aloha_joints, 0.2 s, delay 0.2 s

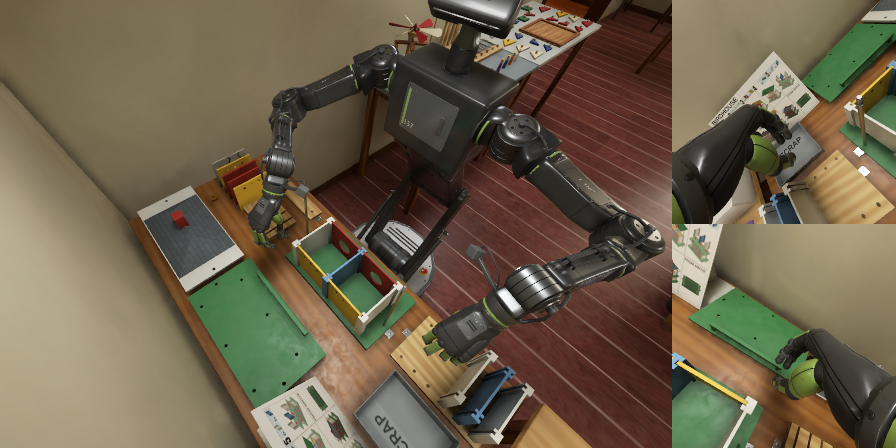R joints 67 31 -68 88 50 -68 55, 589 -78 201, -6 21 -98, 100 7 -5, 17, tips 15 31 124, 24 63 125, 7 63 125, -10 40 66, -21 40 59. L joints 72 77 -64 100 83 -62 8, 502 401 289, 0 -1 -100, -97 25 0, 20, tips 15 -29 125, 23 -65 125, 6 -64 125, -10 -40 66, -22 -39 60. Torso joints 457. Base. Camera 790 358 939, -41 -40 -82, -74 68 4
[1.260, 1.345, -1.122, 1.742, 1.449, -1.085, 0.137, 0.21, 0.015, -0.029, 0.125, 0.023, -0.065, 0.125, 0.006, -0.064, 0.125, -0.010, -0.040, 0.066, -0.022, -0.039, 0.060, 1.163, 0.536, -1.186, 1.540, 0.877, -1.178, 0.962, 0.18, 0.015, 0.031, 0.124, 0.024, 0.063, 0.125, 0.007, 0.063, 0.125, -0.010, 0.040, 0.066, -0.021, 0.040, 0.059, 0.457, 0.000, 0.000, 0.000]

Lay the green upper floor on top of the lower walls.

[1.252, 1.355, -1.123, 1.730, 1.462, -1.072, 0.114, 0.21, 0.015, -0.029, 0.125, 0.023, -0.065, 0.125, 0.007, -0.065, 0.126, -0.010, -0.040, 0.066, -0.022, -0.039, 0.060, 1.169, 0.519, -1.191, 1.535, 0.869, -1.188, 0.971, 0.18, 0.015, 0.031, 0.124, 0.024, 0.063, 0.125, 0.007, 0.063, 0.125, -0.010, 0.040, 0.065, -0.021, 0.040, 0.059, 0.457, 0.009, -0.084, 0.062]
